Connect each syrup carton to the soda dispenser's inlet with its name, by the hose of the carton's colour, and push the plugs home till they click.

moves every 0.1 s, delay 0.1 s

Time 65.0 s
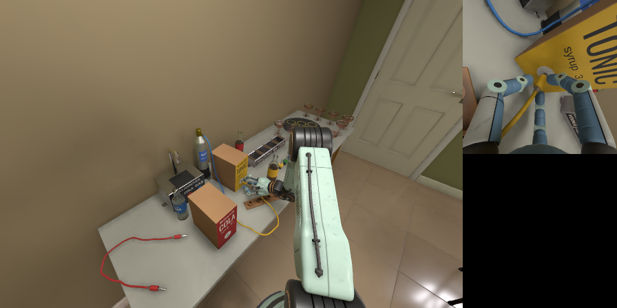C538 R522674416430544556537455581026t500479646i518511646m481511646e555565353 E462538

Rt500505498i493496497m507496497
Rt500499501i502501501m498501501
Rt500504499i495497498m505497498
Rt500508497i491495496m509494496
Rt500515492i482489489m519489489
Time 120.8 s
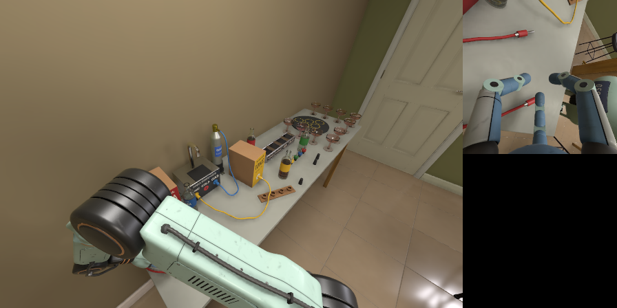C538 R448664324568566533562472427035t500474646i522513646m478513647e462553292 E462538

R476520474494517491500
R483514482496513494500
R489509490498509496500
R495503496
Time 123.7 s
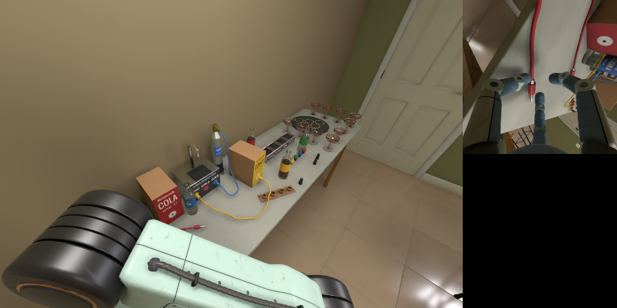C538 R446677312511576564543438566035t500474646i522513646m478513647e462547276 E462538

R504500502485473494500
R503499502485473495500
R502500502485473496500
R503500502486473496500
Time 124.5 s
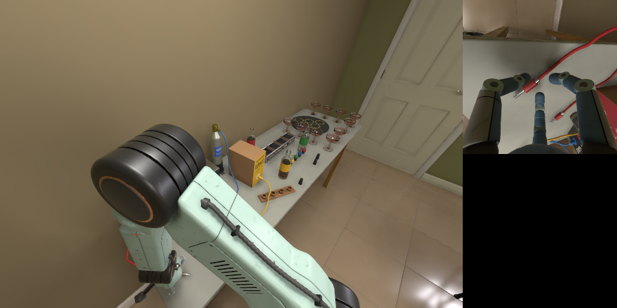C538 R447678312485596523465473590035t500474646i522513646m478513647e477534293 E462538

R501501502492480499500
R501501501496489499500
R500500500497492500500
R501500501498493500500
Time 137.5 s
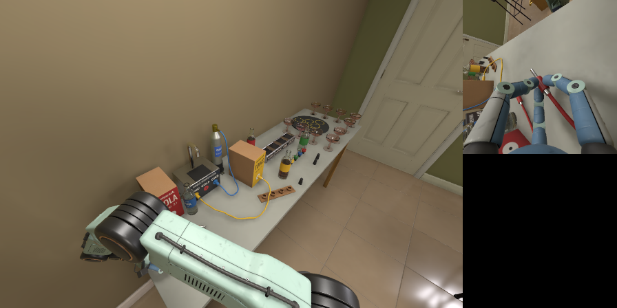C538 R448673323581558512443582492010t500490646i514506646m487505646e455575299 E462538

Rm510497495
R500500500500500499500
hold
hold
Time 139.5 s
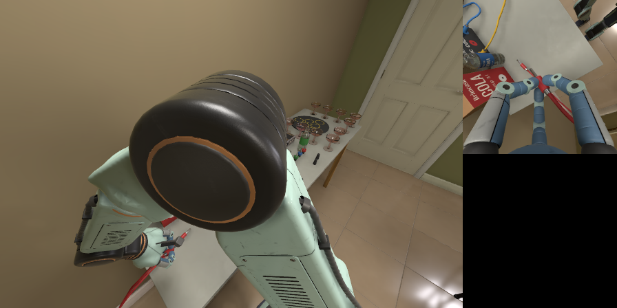C538 R453635313515593533462536415010t500489646i514505646m487505646e499515282 E462538

R516476509499480514500
R521486520500481513500
R523502531501485509500
R524515540502487506500m511496494
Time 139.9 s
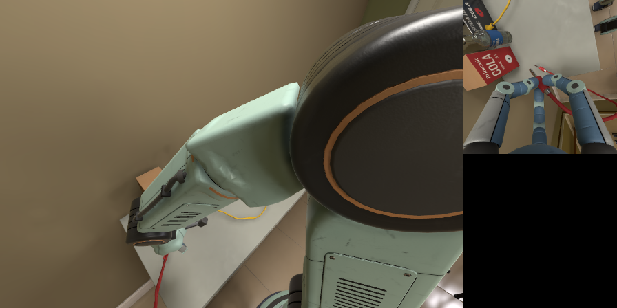C538 R459626318486594533482530406010t500489646i514505646m487506646e524506277 E462538

R523522543502486505500t500503498
R523525543503483505500
R523525543506483505500
R524525545508484506500
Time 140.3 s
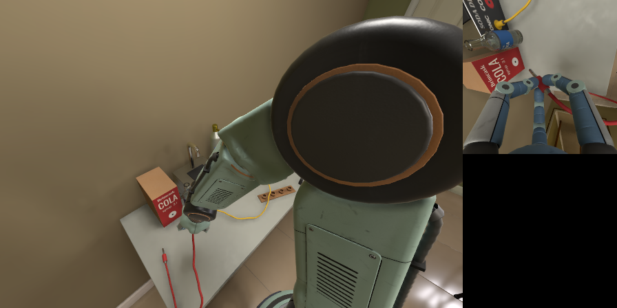C538 R469636337471590532502533406010t500489646i514505646m487505646e525507282 E462538

R523523545508486506500
R523523546509489505500
R521526546509492505500
R518529547509494504500
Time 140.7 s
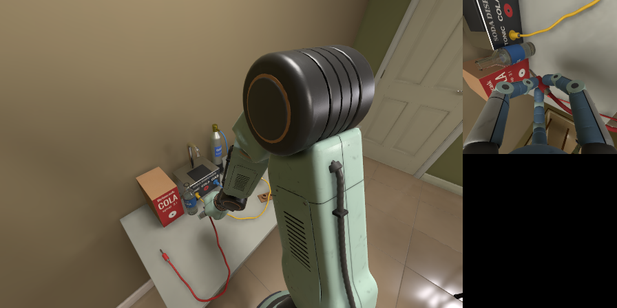C538 R478646356456583535517546413010t500489646i515505646m488505646e520513300 E462538

R514530546509494504500m510496495
R510532545510492505500
R506534544512491505500i488496494
R503535543513491506500
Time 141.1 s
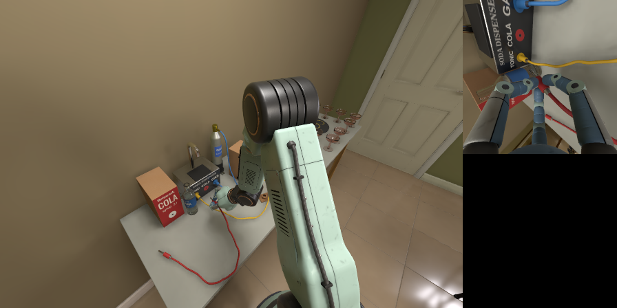C538 R483658376446573541522559423010t500489646i514505646m487505646e521526323 E462538

R501532537514491506500
R500528530514491506500
R499520521510493504500m511497495
R499513512506496502500t500503499
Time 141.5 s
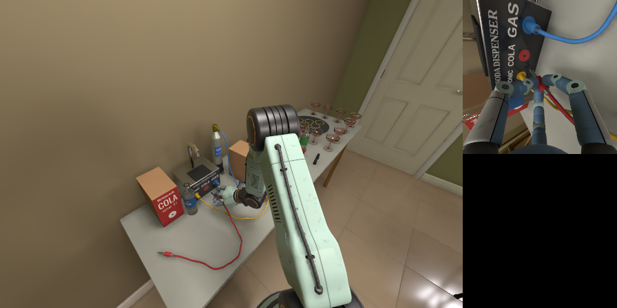C538 R483670391434559546526575440010t500489646i514505646m487505646e524546342 E462538

R499506505504498501500
hold
R500501500
hold
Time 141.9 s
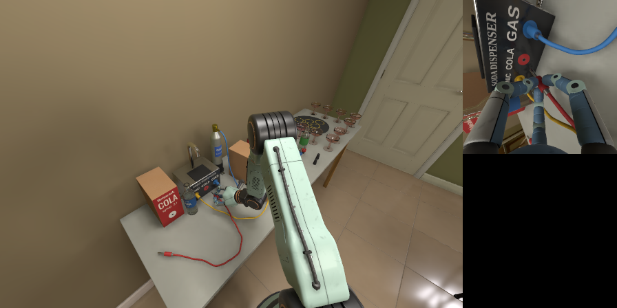C538 R483672393432556547527579444010t500489646i514505646m487505646e525551346 E462538

R500501500
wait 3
R496500504
R492500508
R488500511500499500500
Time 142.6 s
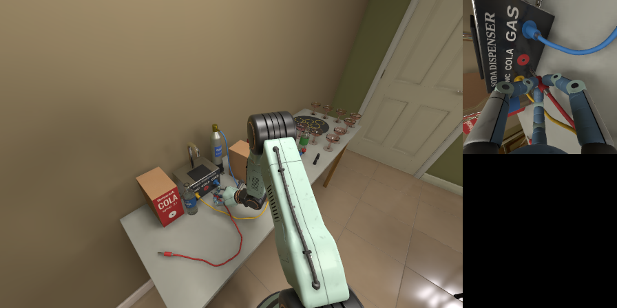C538 R482672394432556547527579444010t500489646i514505646m487505646e524552346 E462538

R488500511
R490500510
R492500508
R493500506
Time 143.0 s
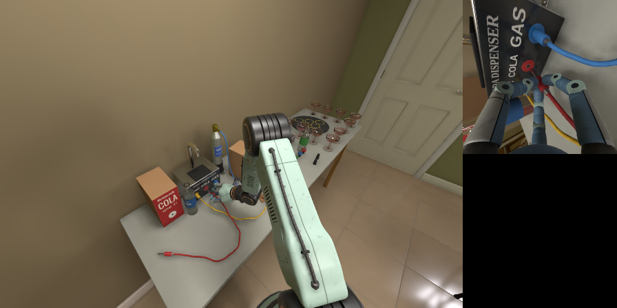C538 R478672398431556546527579444010t500489646i514505646m487505646e522553346 E462538

R494499506
R495499505
R497500504
hold
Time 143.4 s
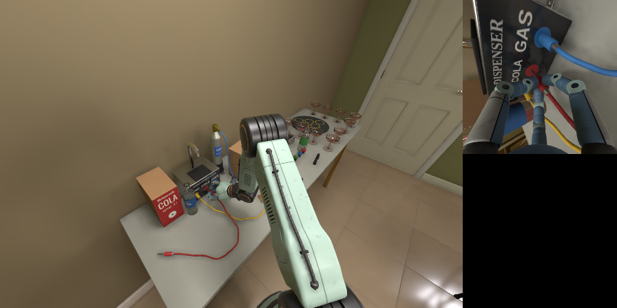C538 R475672401431556546527579444010t500489646i514505646m487505646e521554346 E462538

hold
R499500500
hold
hold
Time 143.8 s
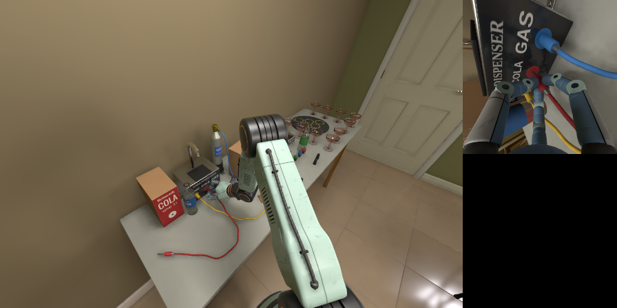C538 R474672401431556546527579444010t500489646i514505646m487505646e521554346 E462538

hold
R498500502t500506498i485495492m514495493
R496501504t500507497i484494491m515494492
R495501505t500506497
R494501506
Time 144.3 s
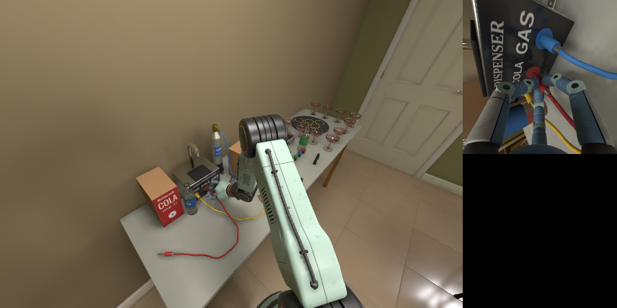C538 R474672402431556546527578444009t500490646i514505645m487505646e520554347 E462538

Rt500504498i485493492
hold
Rm515493491
hold
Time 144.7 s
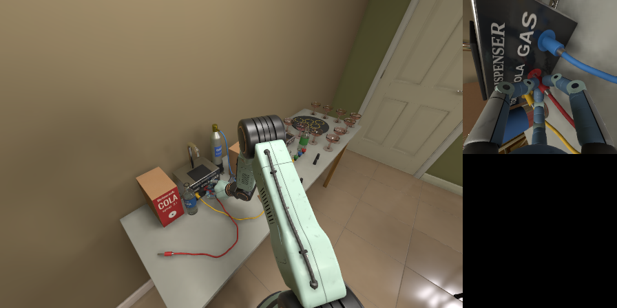C538 R473672403431556546527578444009t500490645i514505645m487505646e519554347 E462538

hold
R499501501t500502499i492497496m508497496
R500500500t500501500i499500500m500500501
R500500499t500498500i502501500m498501500
R500501499500500501500t500496500i503502500m497502500
R501503497503501504500t500490500i506504500m494504500
R503505495506502506500t500490500i506506500m494505500
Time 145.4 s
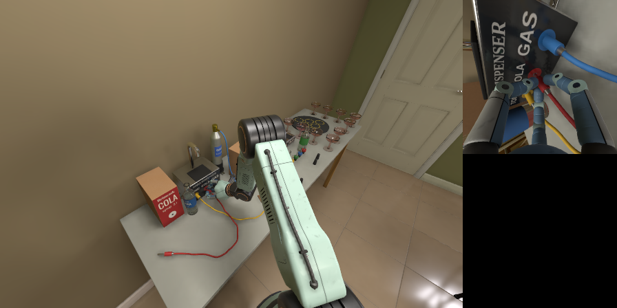C538 R473672403431556546527579444014t500488646i516506646m485506646e520555347 E462538

R503504496507503507500t500493501i504505501m497504501
R501502498507503507500i499502501
R500500500504502505500
R500500500
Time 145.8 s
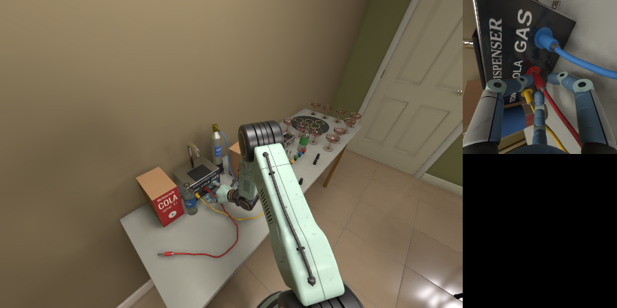C538 R474673401428544554517586452029t500478646i521511646m481511647e520560350 E462538

hold
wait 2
R501499500t500505500i495497500m505497500
hold
Rt500505500i495497500m505497500
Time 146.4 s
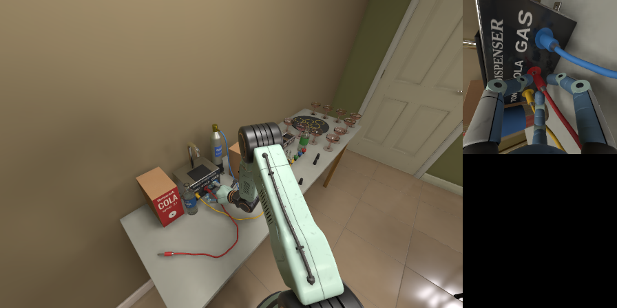C538 R474673401428542555515587452026t500479647i518510647m481511647e520561350 E462538

Rt500505500i495497500m505497500
Rt500505500i497498500m505497500
Rt500505500i500500499m501499499
Rt500501499i496498498m504498498
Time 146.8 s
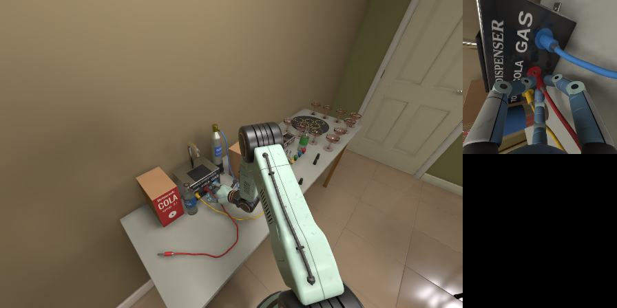C538 R474673401428542555515587452015t500486647i514508648m486508648e520561350 E462538

Rt500509495i485492492m514492492
Rt500517490i475486484m524486484
Rt500522486i470483477m530483477
Ri471484478
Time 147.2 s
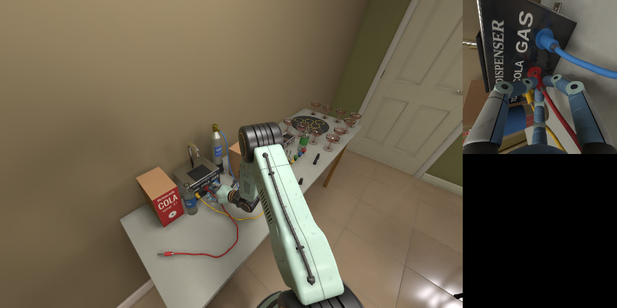C538 R474673401428542555515587452011t500488646i513506646m487506647e520561350 E462538

R499500501m530485478
R498500503t500520488
R495500505
R493500507i470484478
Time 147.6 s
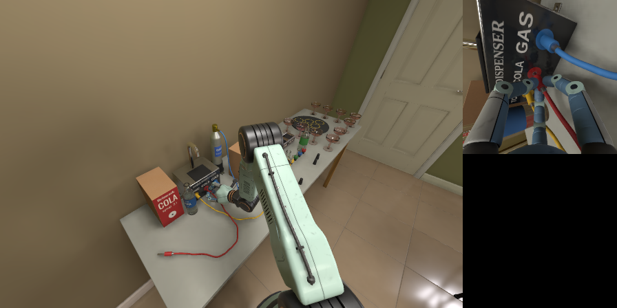C538 R474673402428542555515587452009t500489645i512507646m488506646e520561350 E462538

R491500509
R490500511501500500500
R489500511
R489501510
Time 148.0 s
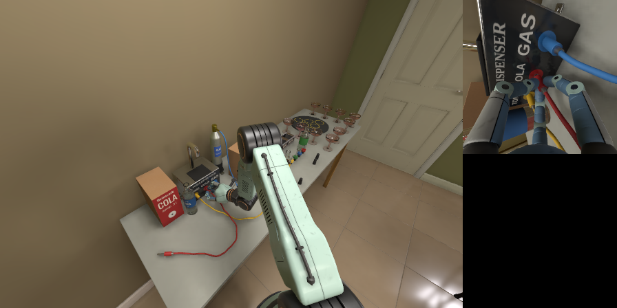C538 R472673404428542555515587452009t500490644i512508646m488507646e519561350 E462538

hold
hold
hold
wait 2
R498500502
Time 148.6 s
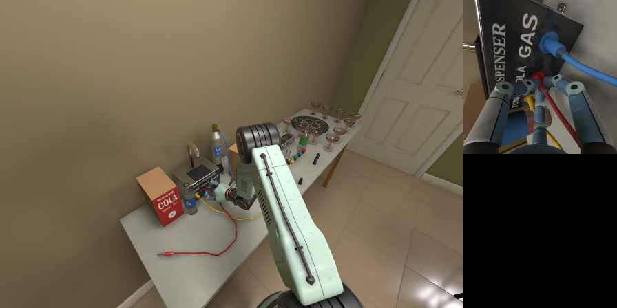C538 R471673404428543555515587452009t500490644i512508646m488507646e518562350 E462538

R501500498t500514492i477486485m523487485
R501500498t500505497i492495496m508496496
R501500499t500500499i500501500m499501500
Rt500498499i502502500m498502500
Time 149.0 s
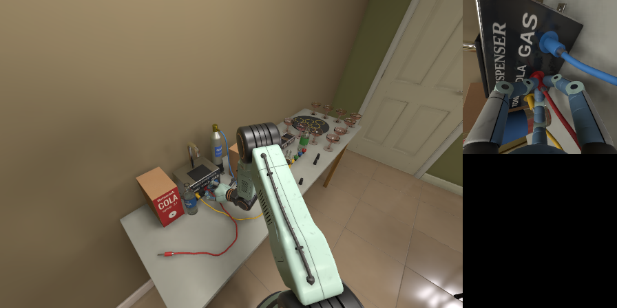C538 R472673403428542555515587453010t500489645i513507647m488506647e519561350 E462538

Rt500496499i503503499m496503499
Rt500493500i504503499m496504499
Rt500494502m496503500
Rt500496502i502501500m498501500
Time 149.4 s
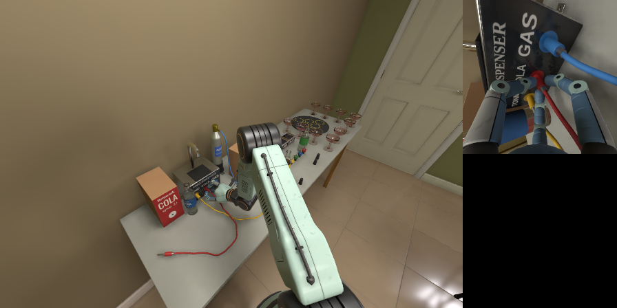C538 R472673403428542555515587453019t500484644i516510646m484509646e519562350 E462538

hold
hold
R504496498t500497500i502501500m498501500
R508490495
R514483492
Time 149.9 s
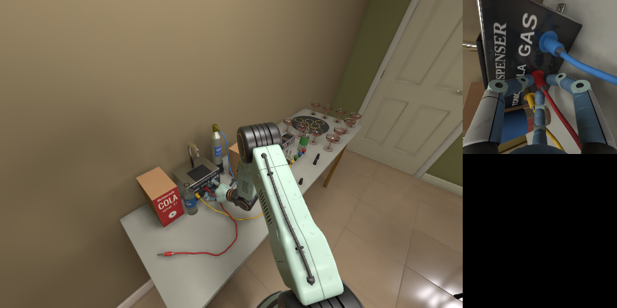C538 R473672403428542555515587453027t500479646i519511646m481511646e521559349 E462538

R519480489499501501500
R515484492493504505500
R507491496486507510500t500497500i503501500m497502500
R503495497481510513500
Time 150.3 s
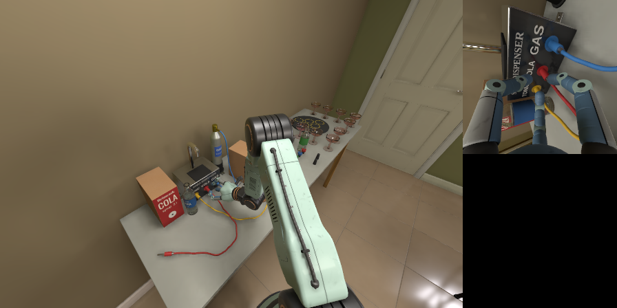C538 R479665399428542555510585448029t500477646i520512646m480511646e524553347 E462538

R502495496479511515500t500497500
R502495495478512516500
R501496495477512516500
R499495493477512515500
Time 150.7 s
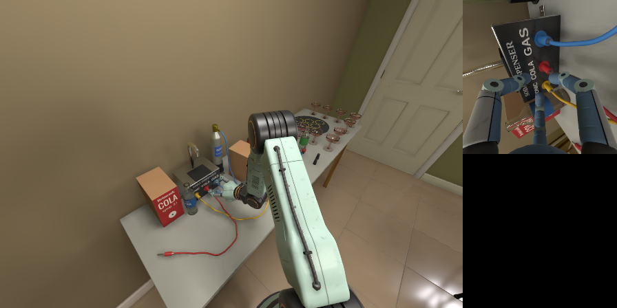C538 R481663398427543554483564425035t500474646i523513646m478513646e526550346 E462538

R498494489477511515500
R496492484476511515500
R495490479475511515500
R494489477475510514500
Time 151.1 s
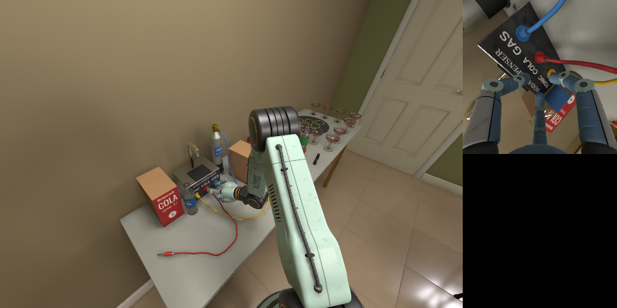C538 R480660393426545550458527414036t500474646i523513646m477513646e526546343 E462538

R493488477475510514500
R493489477475510514500
R493489476475511513500
R492490475475510512500
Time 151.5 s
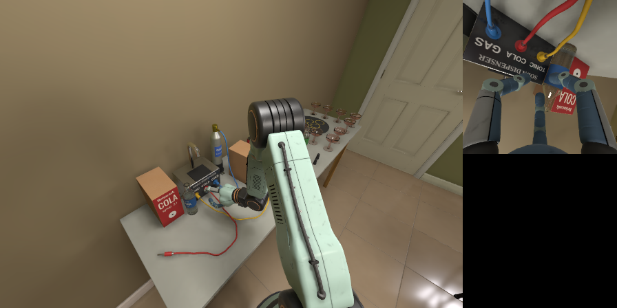C538 R477655382424547545443484420036t500474646i523513646m477513646e524540338 E462538

R490492474474510513500
R489494474473510512500
R488496474473509511500
R485499472472508510500
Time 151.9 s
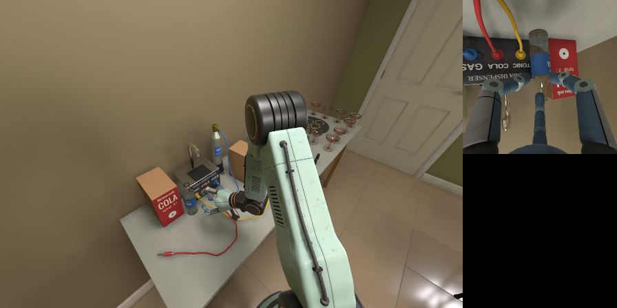C538 R473651371422549538438445443036t500474646i523513646m477513646e522534333 E462538

R484501473472508509500
R484504472472508508500
R484506473472508507500
R484509475472508506500
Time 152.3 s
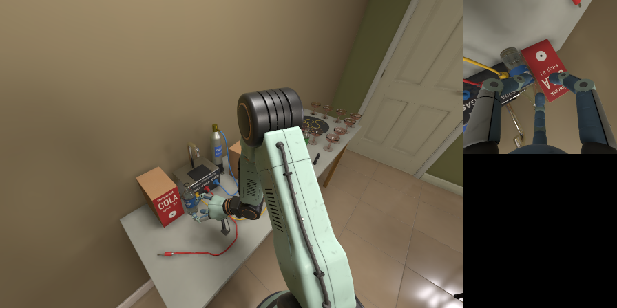C538 R466652358419552526443420481036t500474646i523513646m477513646e518533330 E462538

R485512475471509505500
R486515476471509504500
R487517478471509503500
R488519480471509502500
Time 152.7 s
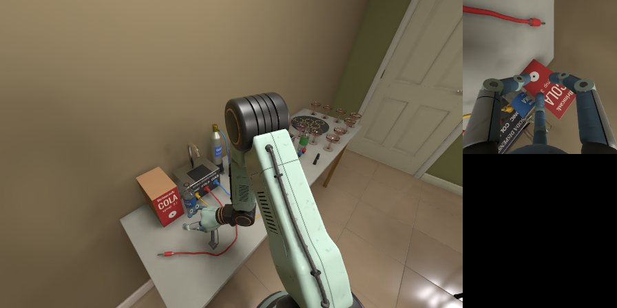C538 R459657346417554514450417524036t500474646i523513646m477513646e512536331 E462538

R488520480471509501500
R489519482473510500500
R490519483474510499500
R492516485478508499500
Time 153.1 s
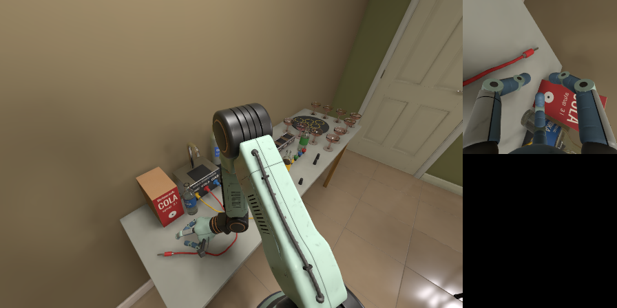C538 R454665337417556502457436564036t500474646i523513646m477513646e506543334 E462538

R494512489483506499500
R496508493489504499500
R497506495492503499500
R498503497
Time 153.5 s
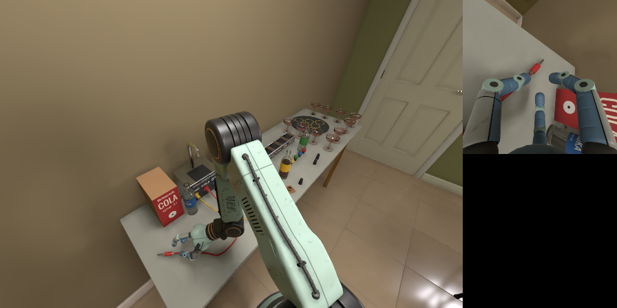C538 R451671332418557494464456582036t500474646i523513646m477513646e502548336 E462538

hold
hold
hold
hold
R496503500
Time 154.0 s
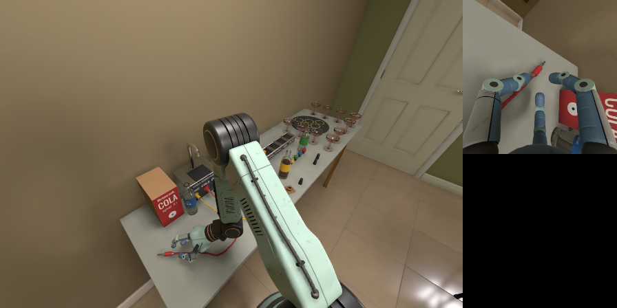C538 R451672331418557493465459584036t500474646i523513646m477513646e501549336 E462538

R490507499
R484511499
R479514499
R481514499
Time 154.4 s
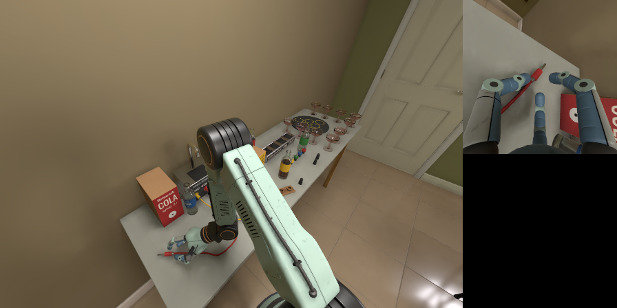C538 R445676331418557493464459584036t500474646i523513646m477513646e497552335 E462538

R485513499t500504500i496498500m504498500
R489510499
R493507499t500504500i496498500m504498500
R497505500t500504500i496498500m504498500
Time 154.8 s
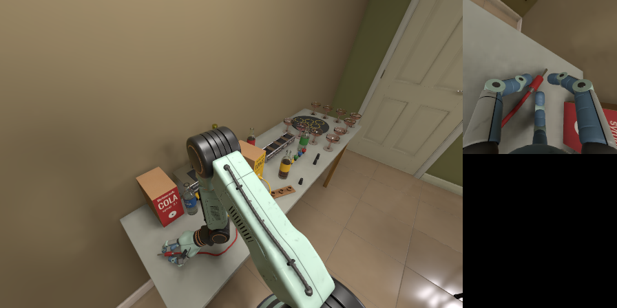C538 R439681330418558493464459584029t500477646i520511646m480512646e491557335 E462538

R499504500t500504500i496498500m504498500
R500504500t500504500i496498500m504498500
R500504500t500503501i496498500m504497500
R499504501t500502501i496498500m503497500
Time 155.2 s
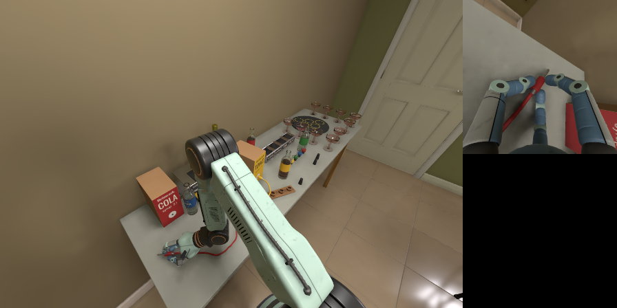C538 R439682330418557493465459584019t500484645i516509646m485510646e490559335 E462538

R499504501t500497501i496498500m498499500
R499504501i496498500
Ri496498500
Ri496497500
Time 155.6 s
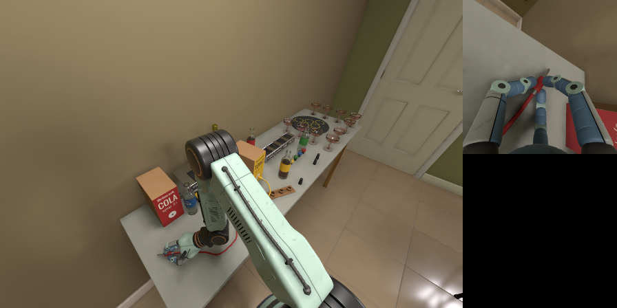C538 R439682330418557493465459584014t500485645i511507647m486511646e490560336 E462538

Ri496497500
Rt500497501i499499499m499498500
Rt500501500i495497496m503495498
Rt500504499i491495494m507493496
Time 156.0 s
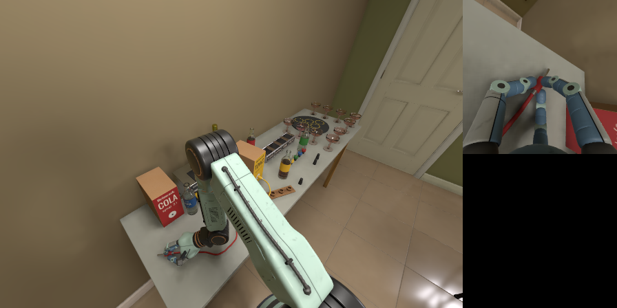C538 R439682330418557493465459584013t500485645i510505647m486511646e490560336 E462538

hold
Rt500503499
R501498502
R502491503
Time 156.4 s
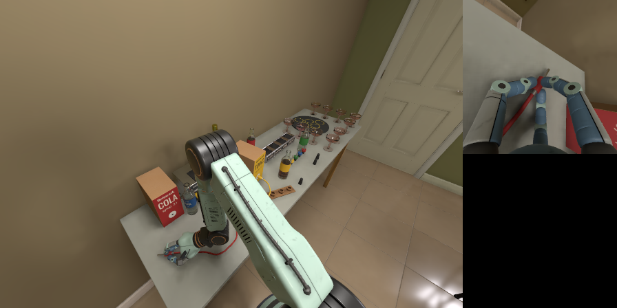C538 R439682330418557493465459584011t500485645i508504646m487510645e490559335 E462538

R502480504t500503499i495498497m504495498
R504474505t500503499i498499499m503497498
R504477504
R502485503m504497498
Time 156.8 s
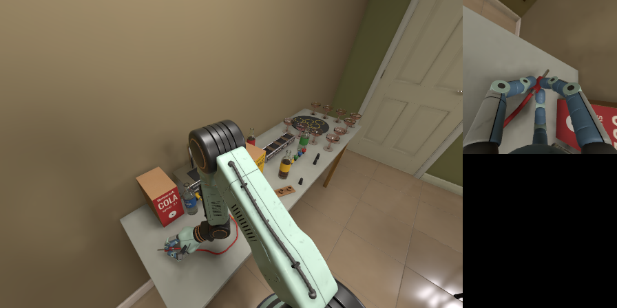C538 R440674332418558494465459584011t500484645i507504645m486509646e493552333 E462538

R501492501i498499499
hold
hold
hold
R501500502500503500500
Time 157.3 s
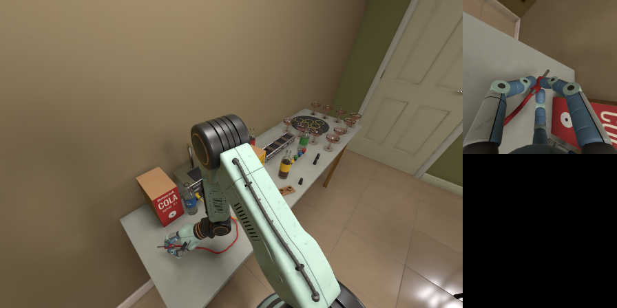C538 R441671332418558493464459584011t500485645i508504645m486509646e495548331 E462538

R502500505500506500500
R502500508500510500500
R503500511500514500500i499499499m504496498
R504500514500519501500
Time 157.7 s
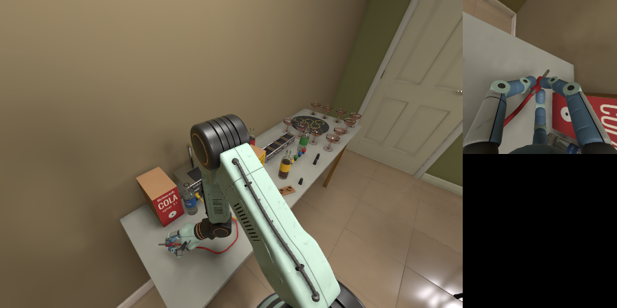C538 R441671335418558501472459587011t500485645i508504645m486509646e495548331 E462538

R505500517500522501500
R506500517500523500500
R505499517500523500500t500505498i498498499m505495498
R505500518500524500500t500506497i497497499m505495497
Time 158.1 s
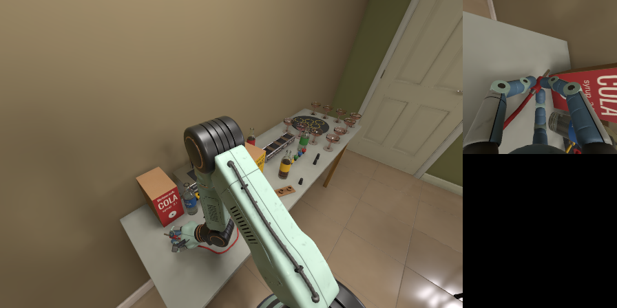C538 R443671343422557525500459591011t500485645i508504645m486509646e492548329 E462538

R504500518501523500500m506494497
R504500515501521500500i496498498
R503500512500517500500
R502499509500512500500i497498498
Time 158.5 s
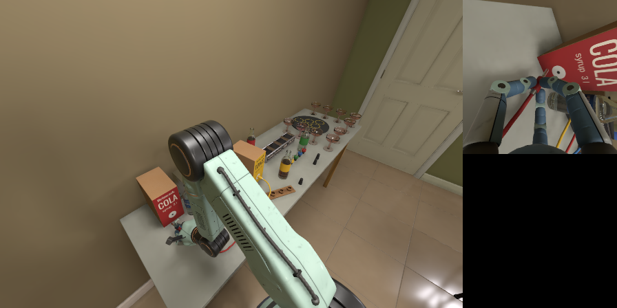C538 R446671351435557550530459586010t500485645i508504646m486509646e485548324 E462538

R501499506500508500500t500504498i498499499m505495497
R501500503500505500500t500503499i499499500m503496498
hold
hold
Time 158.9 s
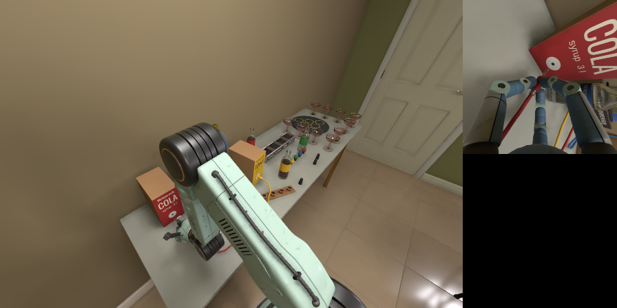C538 R447671354442557558542459581011t500485645i508504646m486509646e483548321 E462538

Rm503495498
hold
hold
R497501503500502500500
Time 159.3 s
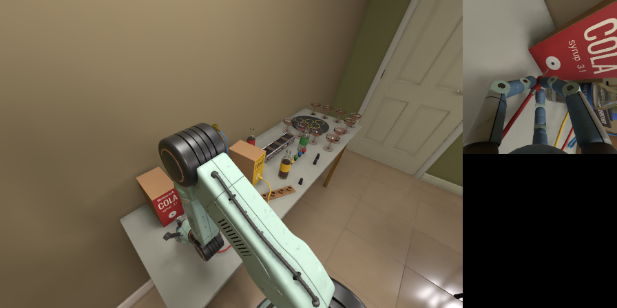C538 R447671354442557558542459581011t500485645i508504646m486509646e483548321 E462538

R494502505500504500500
R493502507501504500500
R492502509501504500500
R492501508
